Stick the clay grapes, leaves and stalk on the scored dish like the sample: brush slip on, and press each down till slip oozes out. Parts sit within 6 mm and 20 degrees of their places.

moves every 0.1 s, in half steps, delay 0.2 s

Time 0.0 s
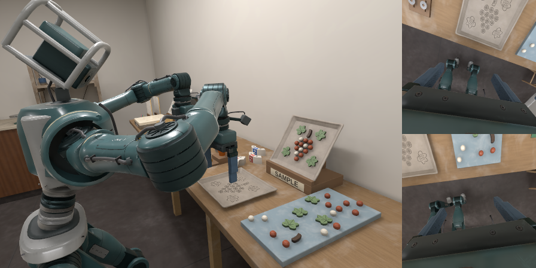C516 R510575401500600499551499414110e490532330 L482568474499600500551500414110e430524527

hold
R500494500 L500494500
R500482500e500482500 L500482500e500482500
R500464500e500464500 L500464500e500464500
R500452500e500454500 L500452500e500454500
R500448500e500454502 L500448500e500452498
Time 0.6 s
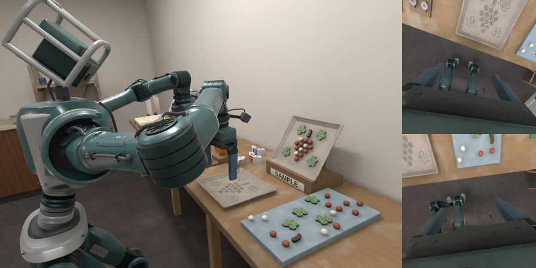C516 R510572401500600499551499414110e490530330 L482566474499600500551500414110e430523527

R500454500e500458500 L500454500e500456498
R500462500e500462500 L500462500e500462500
R500470500e500464498 L500470500e500466502
R500482500e500472498 L500482500e500476502
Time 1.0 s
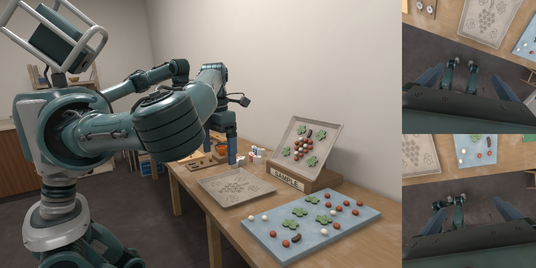C516 R510562401500600499551499414110e490521330 L482555474500600500551500414110e430513527

hold
hold
hold
hold
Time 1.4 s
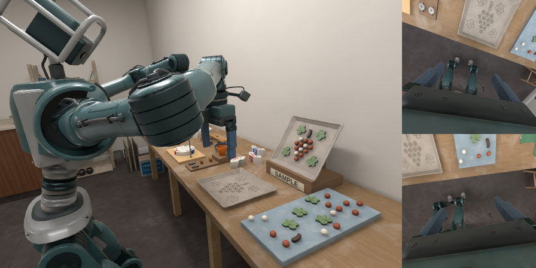C516 R509559401500600499551499414110e489515330 L482552474500600500551500414110e430508527

hold
B501501499
B502504497
B505508495
B507513492
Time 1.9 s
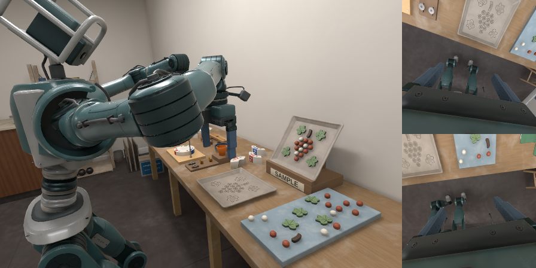C516 R510558401500600499551499414110e489515330 L482552474500600500551500414110e430508527

B509516490
B511520487
B513523485
B515526483
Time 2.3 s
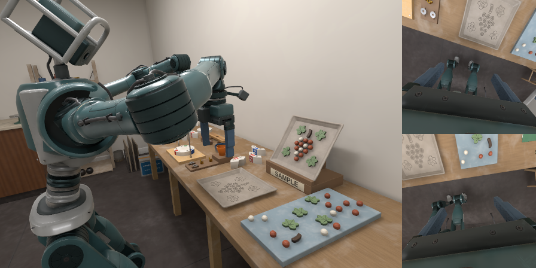C516 R509558405500600499548499412110e487515334 L483552478500600500549500413110e432508532

B517528482
B519531480
B520533478
B520535477
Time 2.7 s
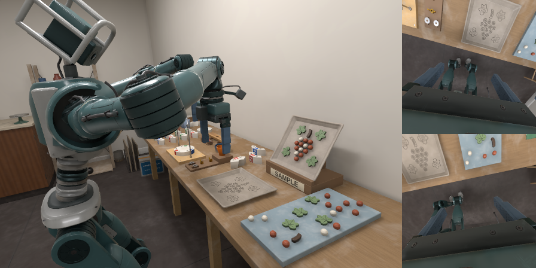C516 R508558412500600499544499410110e483515342 L486552487500600500544500410110e438508542

B521537476
B522538475
B523538475
B523538475
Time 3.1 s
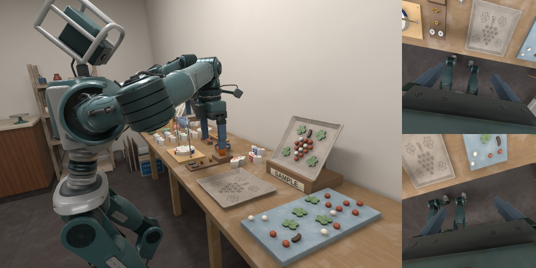C516 R507558422500600499537499407110e477515353 L490552498500600500538500407110e446508556

B523538475
B523538475
B522537475
B521535477
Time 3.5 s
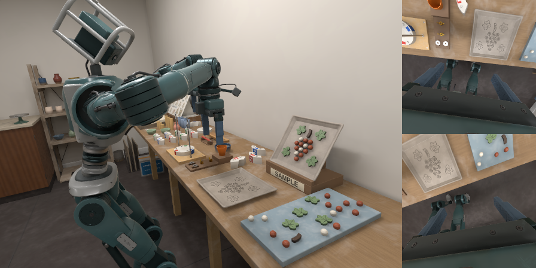C516 R507558432500600499530499405110e472515366 L496552509499600500531500405110e456508571

B520533478
B518531479
B517529480
B516527483
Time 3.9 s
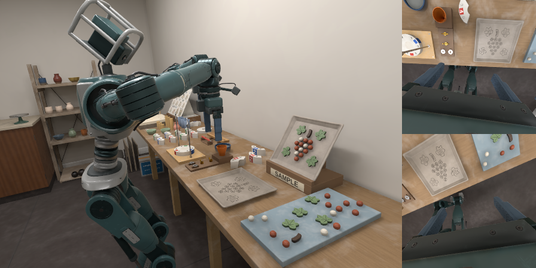C516 R507558442500600499523499403110e468515378 L502552519499600500524500403110e467508584

B514524485
B512521487
B509517489
B507513491
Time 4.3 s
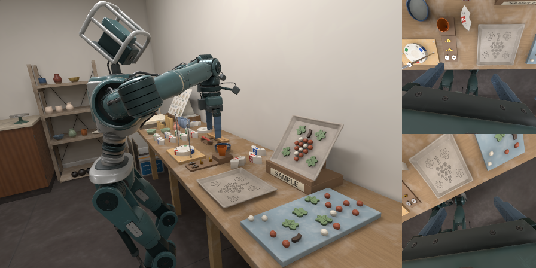C516 R508558449500600499519499402110e466515388 L507552527499600500519500402110e476508593

B505509494
B504506496
hold
hold
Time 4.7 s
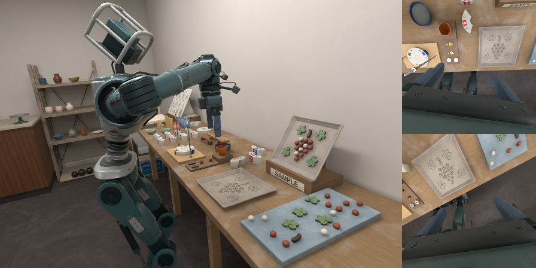C516 R509558452500600499516499401110e464515393 L510552530499600500517500401110e481508598

hold
L498508521498490498460
L498520547493480497460
L497534578489466498460
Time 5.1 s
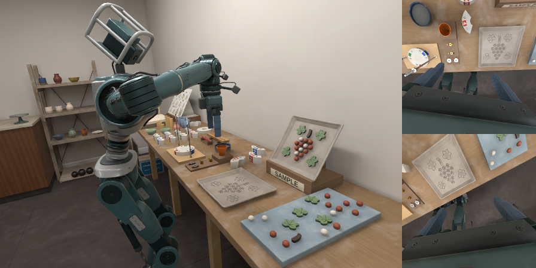C516 R509558452500600499516499401110e464515393 L510552530500600500517500401108e481508598

L495544600485454497460
L495548612483450497460
L494550615484448499460e419540608
L494552617482448501466e411536595
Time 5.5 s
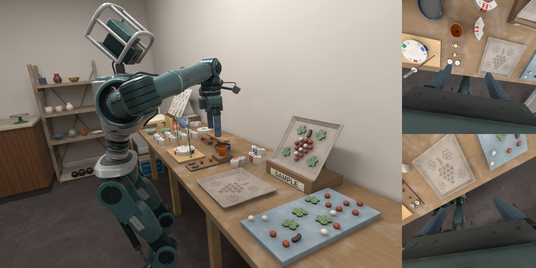C516 R509558452500600499516499401110e464515393 L509560548504600491544491411072e474514615

L494552617482448501500e401538586
L494552617480448503500e399538573
L496552616481448505500e399530560
L496554616481450505500
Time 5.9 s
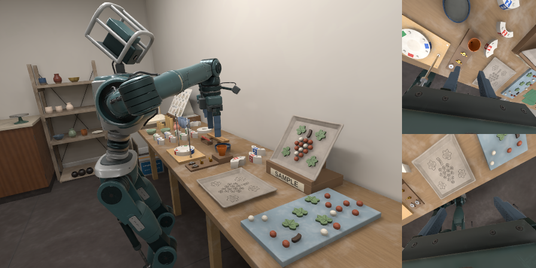C516 R509559452500600499516499401110e464515393 L507571573509598480574481436036e455522637

L496554614479450508500
L496554614479450508500
L496556616479450510500
L494558617477452510500
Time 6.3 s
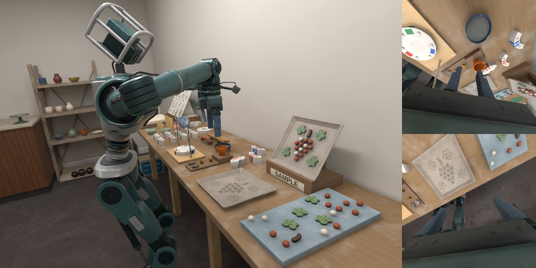C516 R509558452500600499516499401110e464515393 L506583598513594469593478472034e434529647

L496558614476452512500
L495558612476454514500
L495560609478456514500
L495560600480460514500
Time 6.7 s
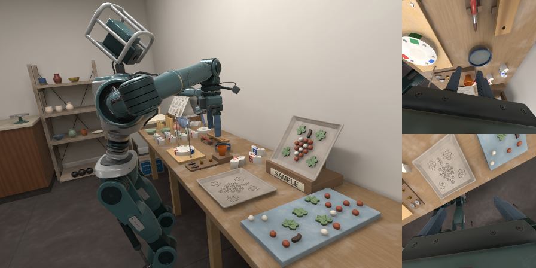C516 R509558452500600499516499401110e464515393 L505595623518589459598485510034e422532650

L497558588482466511500e526516496
L499546561487478508500
L500530533493488505500
L500518512496494503500
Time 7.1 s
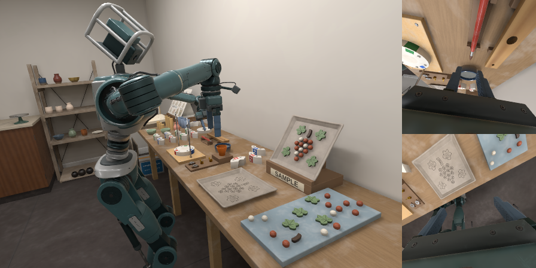C516 R509558452500600499516499401110e464515393 L504608643522585452592498538034e423536650

L501510506
hold
hold
L500500500
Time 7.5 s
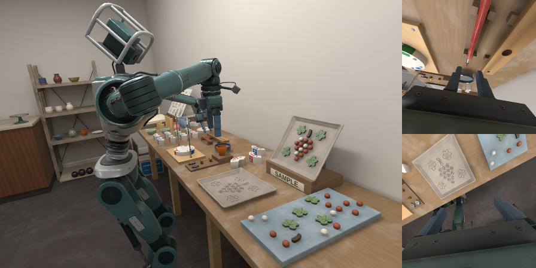C516 R509558452500600499516499401110e464515393 L504611646523584450591500542034e426538649

hold
L498504500
L494528503
L493556505
L493568505
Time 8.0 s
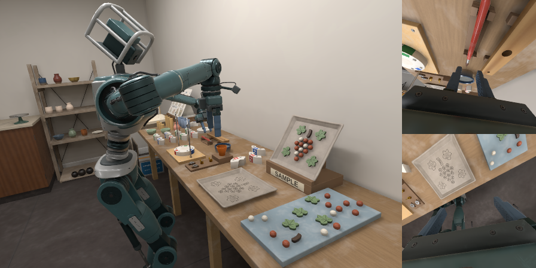C516 R509558452500600499516499401110e464515393 L504612646523584450591500542034e426538649

L493564505
L494548503
L500532502
L502518502
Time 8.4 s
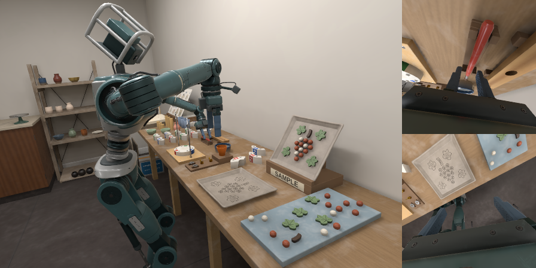C516 R509558452500600499516499401110e464515393 L502626647522584450591500542034e429543647

L500510500
hold
L500500500
L500500500500500500466
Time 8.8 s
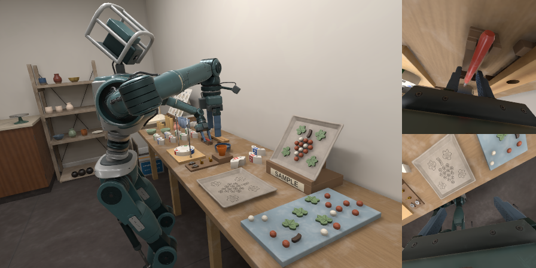C516 R509558452500600499516499401110e464515393 L502629648523584450591500542034e431546646

hold
hold
hold
hold
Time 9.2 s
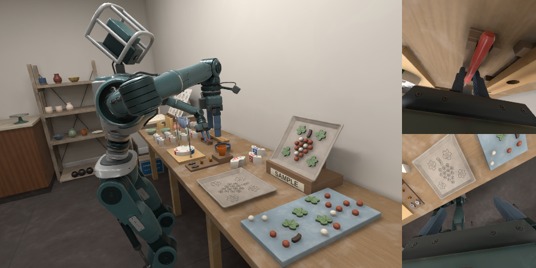C516 R509558452500600499516499401110e464515393 L502629648523584450591500542015e431546646

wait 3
L500488500
L500474500
L500460500
L502452502502506498500
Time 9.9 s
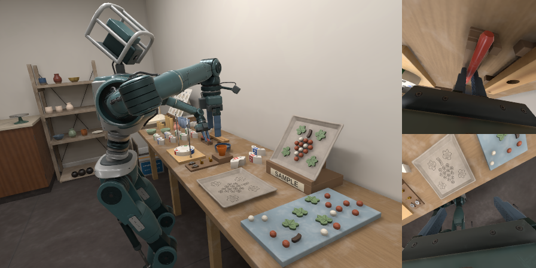C516 R509558452500600499516499401110e464515393 L502628648523584450591500542013e431546646

L511448518512528486500
L522452535523554472500
L532458541532572462500e528486495
L535462539535582459500
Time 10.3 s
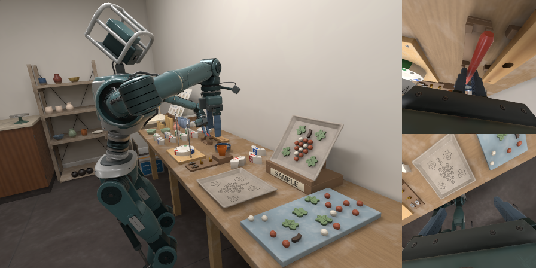C516 R509558452500600499516499401110e464515393 L503619649522585452594494533013e429542648

L535460528537588459500
L531462517538588461500
L525462506539590465500
L518464497537590467500
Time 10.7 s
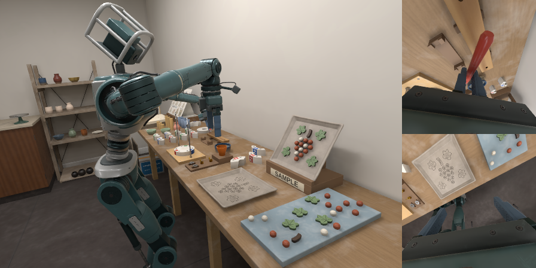C516 R509558452500600499516499401110e464515393 L510610657522589460590466472013e434539646

L510468488535592469500e489482506
L501472482536594471500e481480509
L489478473536594475500e470482511
L479486473535592478500e464484512
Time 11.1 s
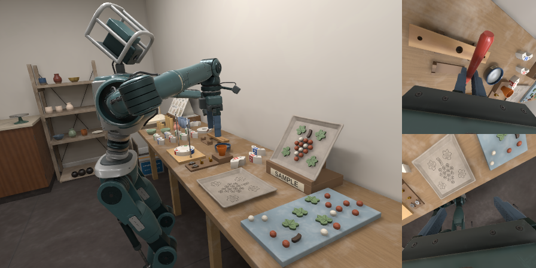C516 R509558452500600499516499401110e464515393 L515602657521593471541464416013e434536647

L469494475533588482500e459490511
L466500478530580485500e457494510
L471506483521560490500
L480508489511538496500
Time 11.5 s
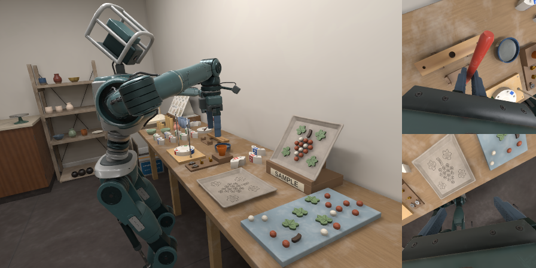C516 R509558452500600499516499401110e464515393 L511599651520596481472487405013e426533649

L491506495506520499500
L498502498
hold
hold
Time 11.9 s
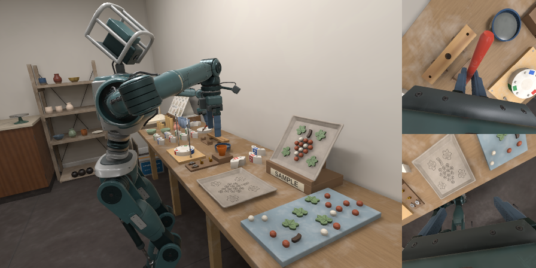C516 R509558452500600499516499401110e464515393 L506600649520597485442499418013e422532650

B500499499
B501494496
B502487492
L502498498502500500500 B503480487
B504475484
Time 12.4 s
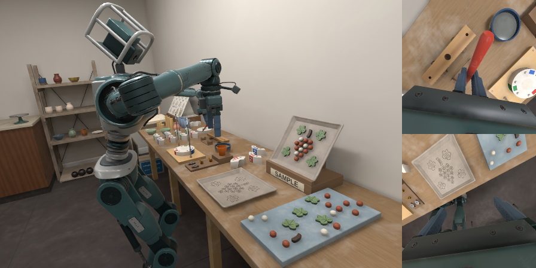C516 R509558451500600499516499401110e464515392 L507600648519597485442499419013e423532649

B504471481
B504467480
B505465478
B505466478
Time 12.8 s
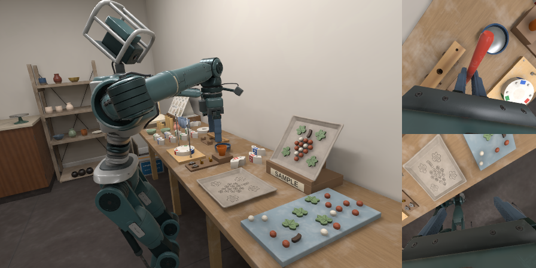C516 R509558436500600499511499401110e462515380 L516600633519597485438500422013e432532639

L500500500 B504468479
B504470481
B504473483
B503479486
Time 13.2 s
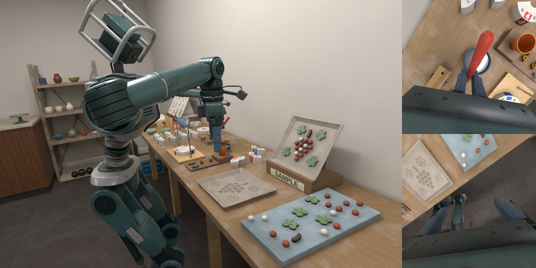C516 R508558415500600499505499400110e457515362 L528600611518597484433500426013e444532623

B502485490
B501492495
hold
hold
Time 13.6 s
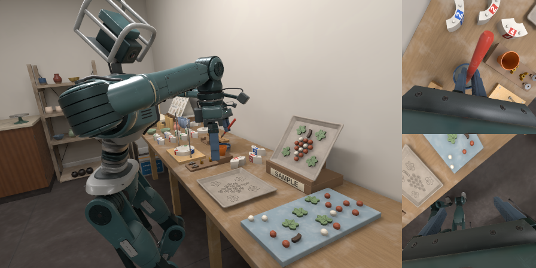C516 R506558402500600499500499400110e453515351 L534600597517597483430500429013e451532612

L500514498
L499528494
L499542492
L501550492500498498500
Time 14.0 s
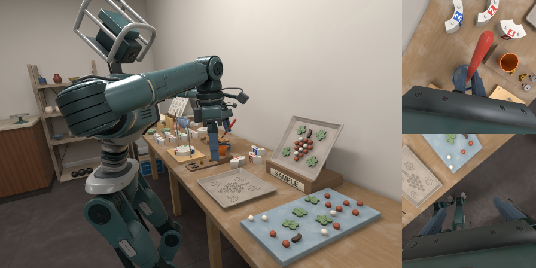C516 R506558401500600499500499400110e453515350 L534601596517597483430500429013e452533611

L503550491
L505546493500500500500
L505534495500500502500
L503522495502500502500
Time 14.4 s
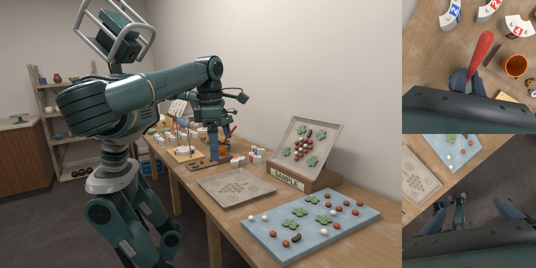C516 R506558401500600499500499400110e453515350 L535611594518597483430500428013e453535610

L502510500500500500500
hold
L500504500497500496500
L500506498497500496500
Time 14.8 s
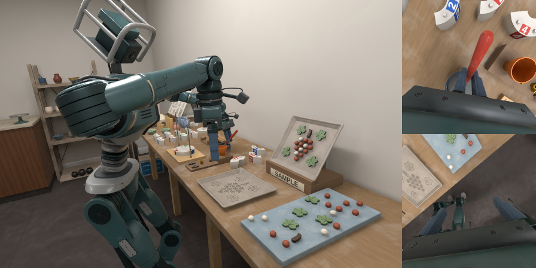C516 R506558401500600499500499400110e453515350 L535616593517597484430500428013e456537609

L500506498495500497500
L500506500495500497500
L500504500495500497500
hold
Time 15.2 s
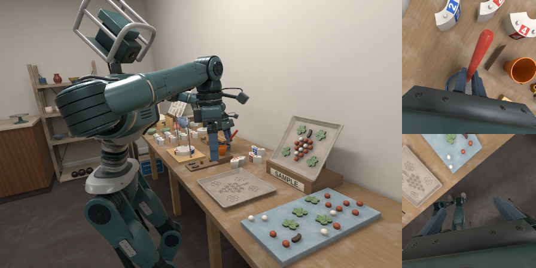C516 R506558401500600499500499400110e453515350 L536616593518597483430500428013e455537609

L500504500497500496500
hold
hold
L500480498498502498500
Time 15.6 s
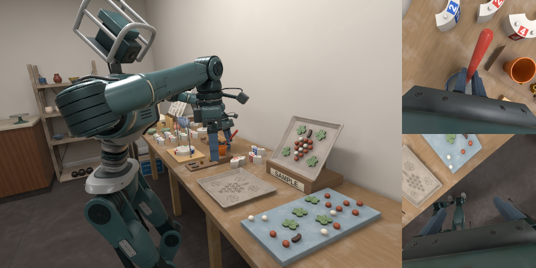C516 R506558401500600499500499400110e453515350 L536616593520596481431500428013e454537609

L499454496498500498500
L499430484498496500500
L498426464501492504500
L498436433503486506500
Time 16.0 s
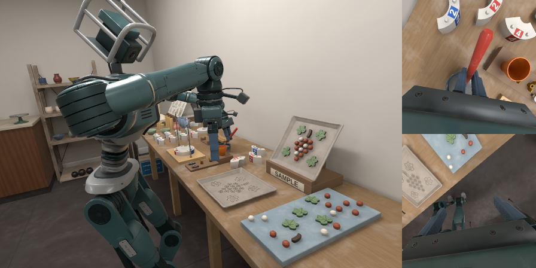C516 R506558401500600499500499400110e453515350 L536611593521596480430500428013e453536610

L498450407503478508500e521486494
L495468391504474510500
L494480387504474510500
L492494386502474510500
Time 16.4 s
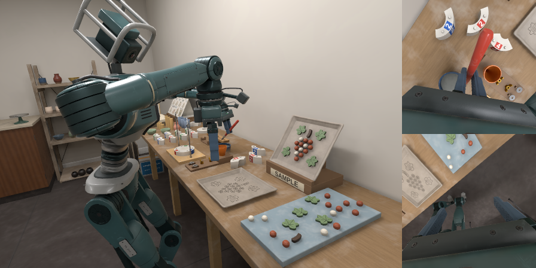C516 R506558401500600499500499400110e453515350 L535598580519597484438499421013e453533610

L492502386503472508500
L492510386503472508500
L491518388503472508500e571510453
L491526402503474508500e566510450
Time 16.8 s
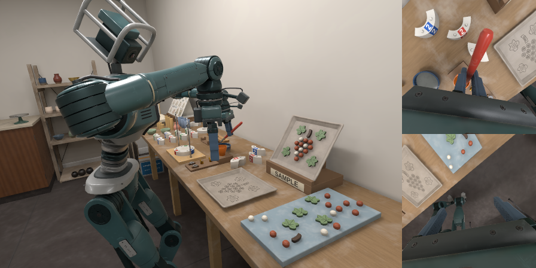C516 R506558401500600499500499400110e453515350 L534595555516598490455498411013e465534605

L492530420503480506500
L495530448502488502500
L498524476500492500500
L499514492
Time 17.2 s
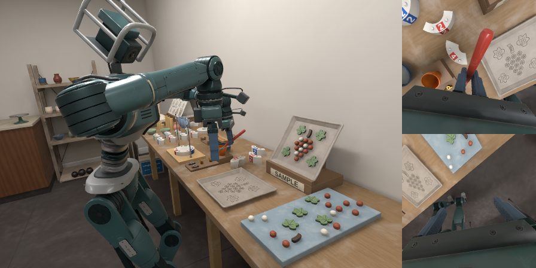C516 R506558401500600499500499400110e453515350 L532600534512599496472500404013e479537595

L499508496
hold
hold
hold
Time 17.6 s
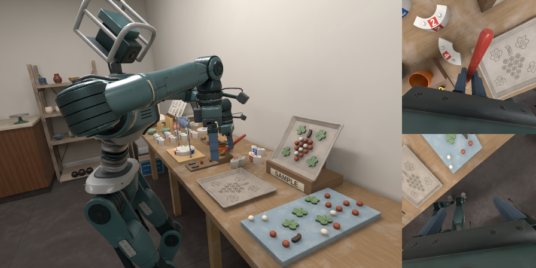C516 R506558401500600499500499400110e453515350 L531604531512599496475500403013e481539593

hold
hold
hold
L502498498
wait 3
